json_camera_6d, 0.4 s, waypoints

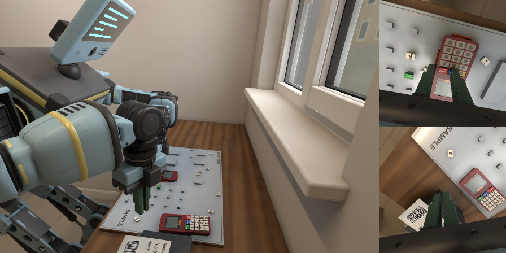R -109 183 497, -5 94 34, 60 -24 76, 6. L -121 162 772, -5 94 34, 12 -33 94, 29. Base. Camera 460, 4 -94 -34
{"right": {"position": [-0.109, 0.183, 0.497], "rotation": [-0.796, -0.241, 0.555, 0.603, -0.244, 0.759], "gripper": 0.006}, "left": {"position": [-0.121, 0.162, 0.772], "rotation": [-0.991, -0.090, 0.097, 0.122, -0.333, 0.935], "gripper": 0.029}, "base": [0.000, 0.000, 0.000]}

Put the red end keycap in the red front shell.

{"right": {"position": [-0.109, 0.183, 0.497], "rotation": [-0.796, -0.241, 0.555, 0.603, -0.244, 0.759], "gripper": 0.008}, "left": {"position": [-0.120, 0.160, 0.771], "rotation": [-0.991, -0.090, 0.097, 0.122, -0.333, 0.935], "gripper": 0.019}, "base": [0.000, 0.000, 0.000]}
